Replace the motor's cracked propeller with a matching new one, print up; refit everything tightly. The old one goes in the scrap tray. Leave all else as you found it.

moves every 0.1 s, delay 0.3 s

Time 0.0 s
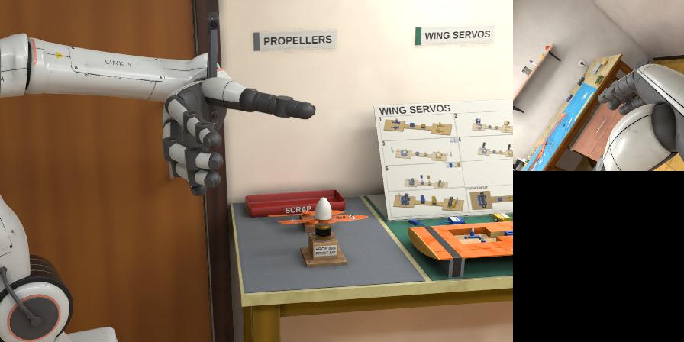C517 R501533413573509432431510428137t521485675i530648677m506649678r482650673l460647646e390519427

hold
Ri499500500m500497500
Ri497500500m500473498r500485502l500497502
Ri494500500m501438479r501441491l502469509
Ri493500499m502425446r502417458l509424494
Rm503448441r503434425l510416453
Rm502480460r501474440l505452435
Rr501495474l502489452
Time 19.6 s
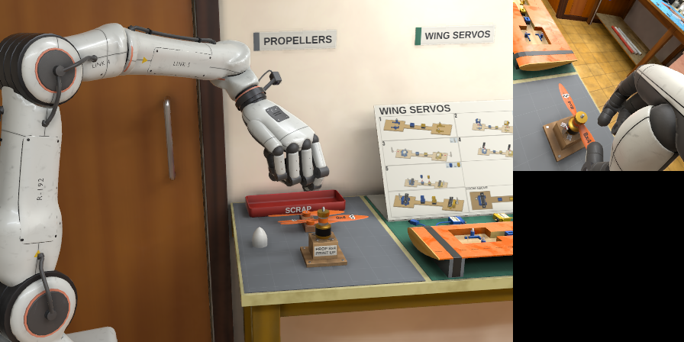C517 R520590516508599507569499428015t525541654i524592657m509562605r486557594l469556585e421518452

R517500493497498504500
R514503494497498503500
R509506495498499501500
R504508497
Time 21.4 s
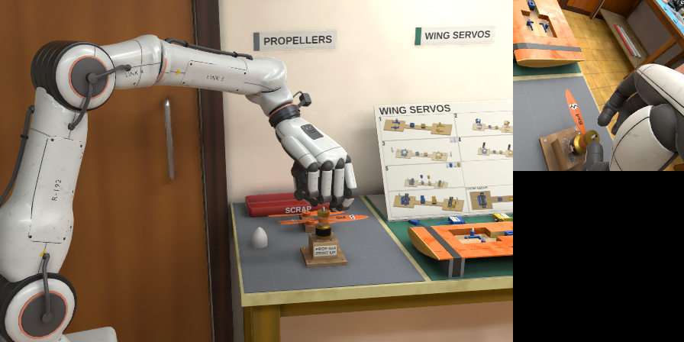C517 R532600512500600500572500431015t525541654i524592657m509562605r486557594l469556585e431521459

hold
Rt500503500i501497499
R500499499t500506500i501494500
Rt500505500
Rt500498500i500495500
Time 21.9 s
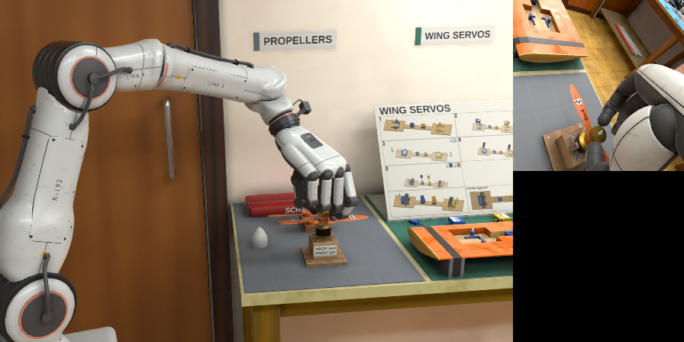C517 R531604512500600500572500431015t525541654i524592657m509562605r486557594l469556585e431521460

Ri500498500
Rt501506497i501493496m500500498r500500498l501500498
Rt502516494i503485492m500499495r500500496l501501496
Rt502521491i504480489r500500496
Rm500500495r500500496l501501496
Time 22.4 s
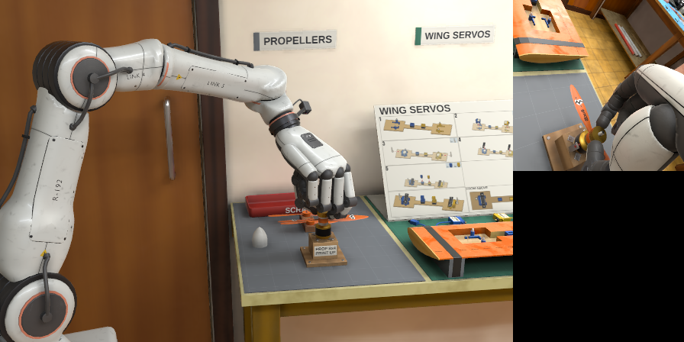C517 R532604512500600500572500431010t524543655i525586657m509562605r486557594l469556585e431521460

Rt503521491i504480490m500500495r500500496l501501497
Rm500500496r500500496l500501497
Rm500500496r499501496l500501497
Rm500500496r499501496l500501497
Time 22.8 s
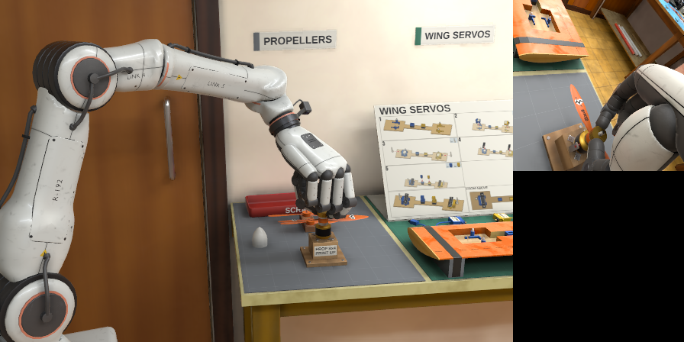C517 R532604512500600500572500431006t524546653i526584656m509561600r486557589l470557580e432521460

R501499500500498500500i494482489m500500496r500501496l500501497
R501498499500492500500t508520491m500501497r500501496l500501497
R501498499500485500500
R501498499500482500500t510520491i492483489m500502498r499502498
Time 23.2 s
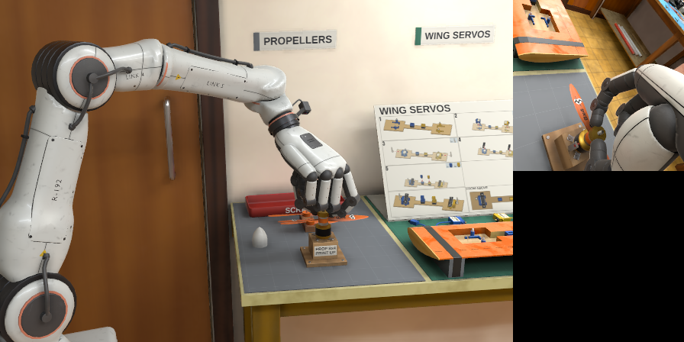C517 R531604512500600500572500431003t521547653i536581656m509561594r486558584l470558576e431521460

R501498499500481500500
R501499498500481500500
R500499498501481500500t506521490i504481489m500501499r500502499l500500499
R500499499501481500500
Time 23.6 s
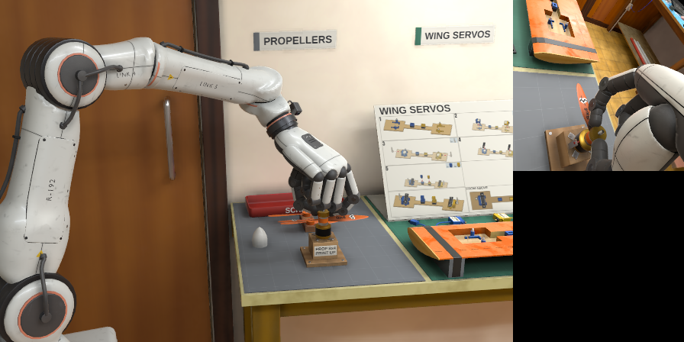C517 R532604512500600499584500445004t521547653i534582656m509563590r486559580l469559573e428520456

R500499500501481499500
R500499500500481499500
R500499500500482500500t500521491
R500499500501482500500
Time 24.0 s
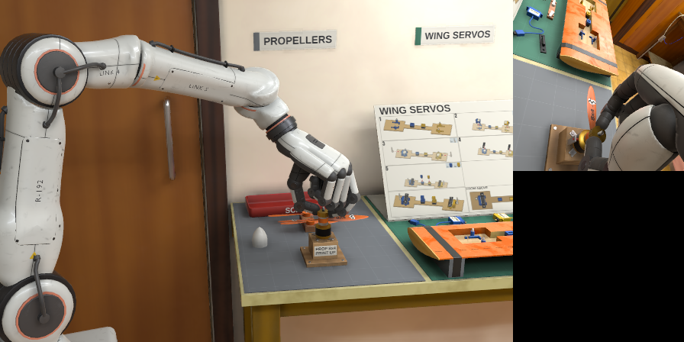C517 R532604512499600499595501468007t529546654i525584657m509564589r486561579l469559572e423518450

R500499500501482500500
R500499500500481500500
R500499500500482500500
R500499500501482500500
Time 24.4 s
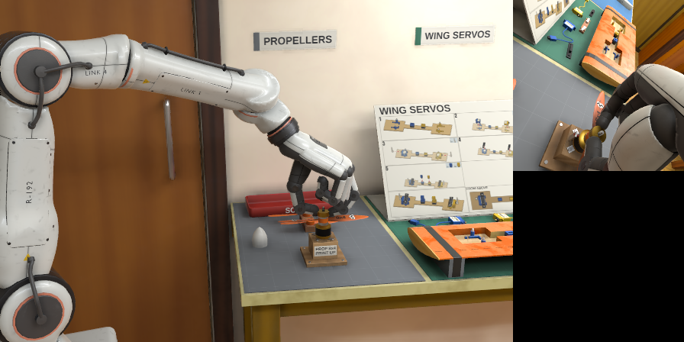C517 R532604512500600499600500500007t528546654i525584657m509564589r486561579l468559572e419517446

R500499500501482500500
R500499500501481500500
R500499500500482500500t501516493i503485492
R499499500500490500500t500505498i501494498
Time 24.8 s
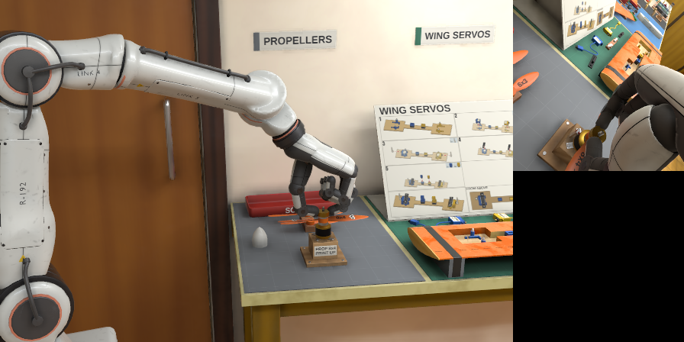C517 R532604512500600499596501528007t528546654i525584657m509564589r486561579l468559572e418516444

R499498499501497500500t500499500i500501500
Rt500499500
R499498499t500499499i500501499
R500497500t500498499i500501499
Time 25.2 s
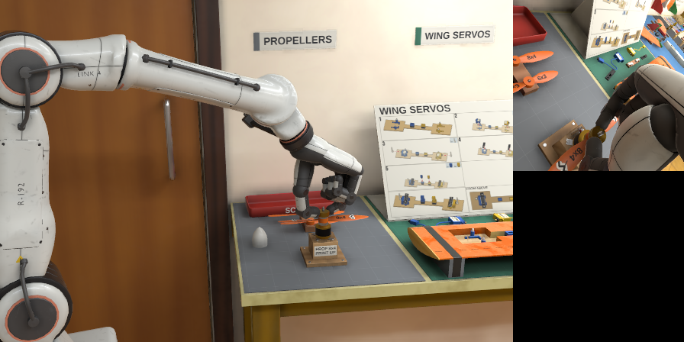C517 R533603512500600499587500550007t528546654i525584657m509564589r486561579l468559572e418516443

R500495500t499494500i499506499m500499503r500499502l500499502
R501494501t497489502i498512500m500499508
R502493501t495486508i497515504m500499508r500497508l501497507
R503493502t494487515i497516513m500500509r500498506l501499504
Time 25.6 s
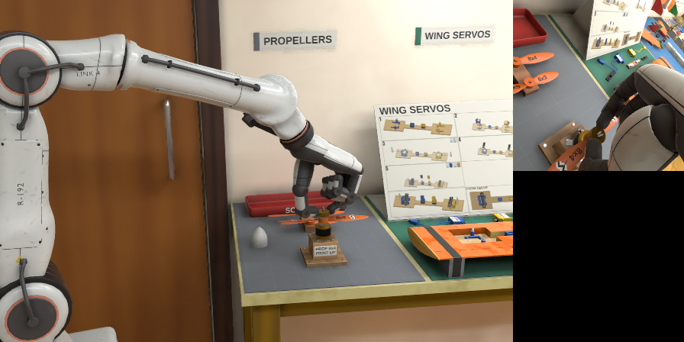C517 R533603513500600500586500550011t528543654i525587657m509564589r486561579l468559572e418516443

R503493502t497489518i498515520m500499507r500496506l501498507
R504493502t501493513m500499506r500498505l501499506
R504494502t501498506m500499504l501499505
R504496502i500499501r500500503
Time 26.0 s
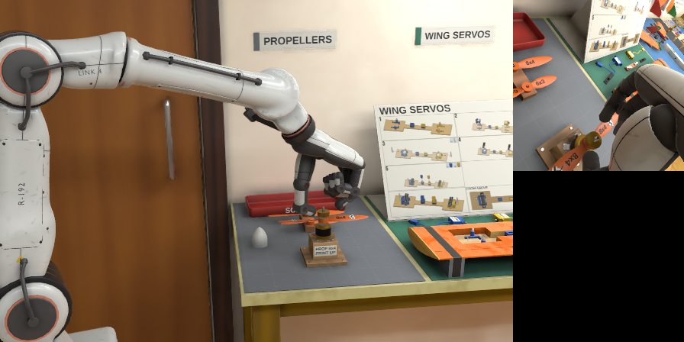C517 R534600513500600500587500550035t523528663i522604663m509563598r486558586l469557578e419516443

R504497503t499500500r500501502l501500501
R503499502t499498500r500501502
R504499501
R513499497
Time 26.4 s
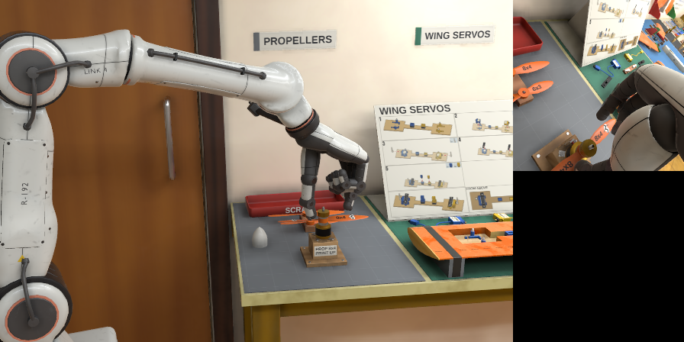C517 R536598515500600500586500550045t522522676i521614678m509562605r486556592l469555584e420517444

R523500494
R527500502
R524500513
R508500524t502506501
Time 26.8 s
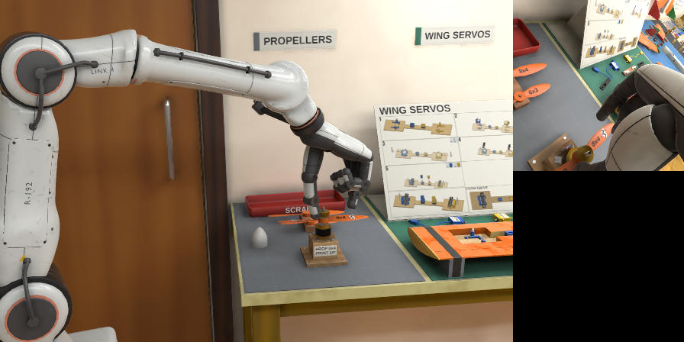C517 R539598515500600500586500550048t522518676i521613678m509562605r486557593l470555584e423517446

R489499526t502504501
R476498513t503501501
R473498494t501499500
R480499480t500495500
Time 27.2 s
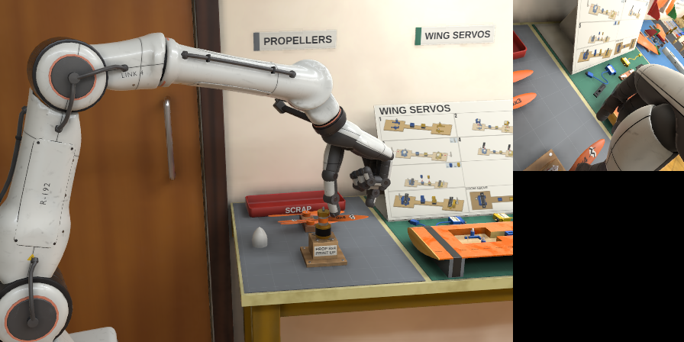C517 R548598520499600500586501550046t518521676i521613678m509562605r486557593l470555584e432520450

R491500475t497492500
R498500482t494493499
R500500492t493498499
Rt495500499
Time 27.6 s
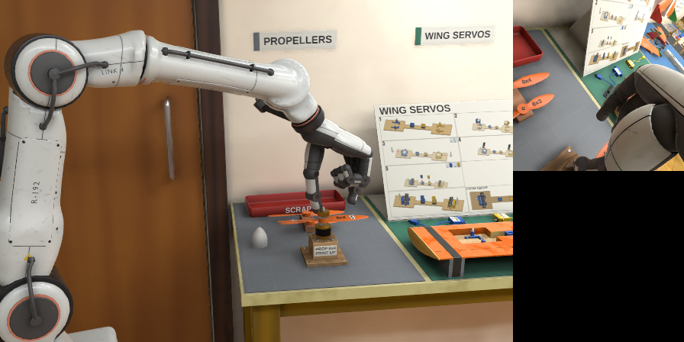C517 R538598521500600500587500550042t527524677i521613678m509562605r486557593l470555584e424518447

hold
R502499498t498501500
R510499494t500502500
R519499492
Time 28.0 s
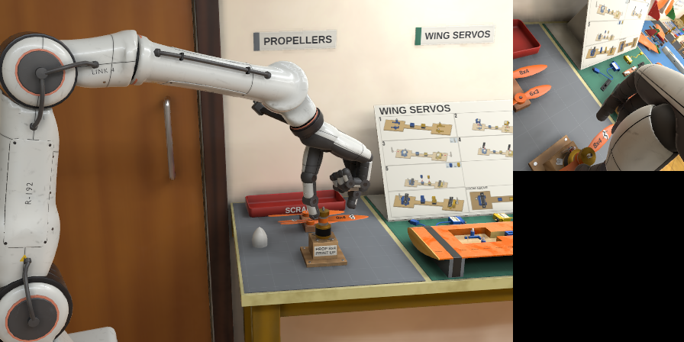C517 R538598517500600500587500550049t521517676i521613678m509562605r486557593l470555584e422517446

R525499501t501504501
R524500513t501505501
R507500523t503506501
R489499526
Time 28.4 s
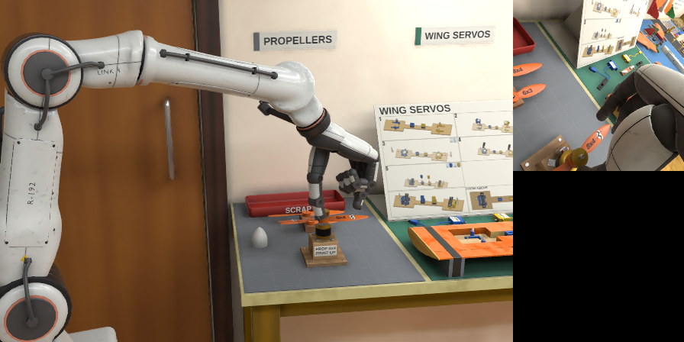C517 R542598515500600500587500550051t519515676i521613678m509562605r486557593l470555584e425518447

R477498513t503500500
R474499495t501498500
R481499481t500495500
R493499475t497493500
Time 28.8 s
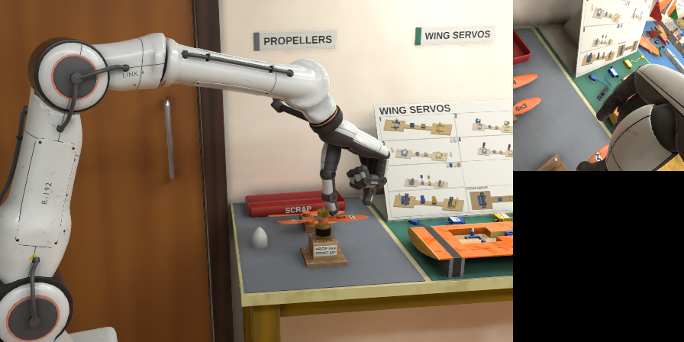C517 R546598523499600500586501550044t520522677i521613678m509562605r486557593l470555584e431520451

R508500477t493493499
R519500484t491499499
R525500498t493505499
R523500512t497508500
